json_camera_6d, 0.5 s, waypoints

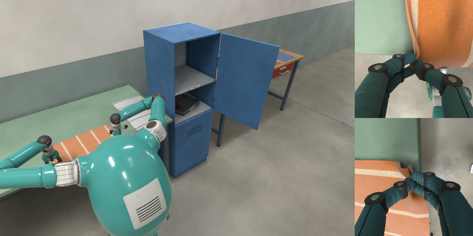R -435 158 1631, -17 65 74, 57 68 -46, 0, tips 0 -7 145, 12 4 146, -12 5 147. L -761 306 1420, -10 75 66, 81 -32 49, 0, tips 0 7 145, 12 -5 148, -12 -4 146. Base. Camera 1908, 0 -81 -58
{"right": {"position": [-0.435, 0.158, 1.631], "rotation": [0.803, -0.343, 0.488, 0.571, 0.679, -0.462], "gripper": 0.000, "thumb": [0.000, -0.007, 0.145], "index": [0.012, 0.004, 0.146], "middle": [-0.012, 0.005, 0.147]}, "left": {"position": [-0.761, 0.306, 1.420], "rotation": [-0.576, -0.583, 0.573, 0.811, -0.323, 0.487], "gripper": 0.000, "thumb": [0.000, 0.007, 0.145], "index": [0.012, -0.005, 0.148], "middle": [-0.012, -0.004, 0.146]}, "base": [0.000, 0.000, 0.000]}

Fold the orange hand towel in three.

{"right": {"position": [-0.431, 0.162, 1.629], "rotation": [0.803, -0.344, 0.487, 0.570, 0.681, -0.459], "gripper": 0.035, "thumb": [0.000, -0.029, 0.145], "index": [0.012, 0.028, 0.146], "middle": [-0.012, 0.028, 0.147]}, "left": {"position": [-0.767, 0.308, 1.417], "rotation": [-0.576, -0.587, 0.569, 0.811, -0.322, 0.489], "gripper": 0.036, "thumb": [0.000, 0.029, 0.145], "index": [0.012, -0.028, 0.147], "middle": [-0.012, -0.029, 0.147]}, "base": [0.000, 0.000, 0.000]}
